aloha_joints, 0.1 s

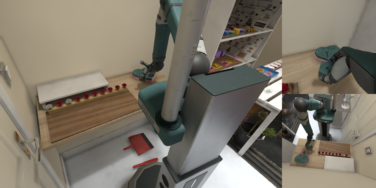R joints 9 51 126 -45 46, 565 -42 130, 37 38 -85, 72 -69 0, 29, tips 15 16 125, 15 76 126, 7 44 70. Torso joints 833. Base. Camera -331 417 734, 70 -36 -61, -41 -91 6
[0.152, 0.890, 2.203, -0.779, 0.807, 0.30, 0.015, 0.016, 0.125, 0.015, 0.076, 0.126, 0.007, 0.044, 0.070, 0.833, 0.000, 0.000, 0.000]

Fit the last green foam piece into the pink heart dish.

[0.246, 0.926, 2.041, -0.654, 0.809, 0.26, 0.015, 0.018, 0.125, 0.015, 0.074, 0.125, 0.007, 0.044, 0.071, 0.833, 0.000, 0.000, 0.000]
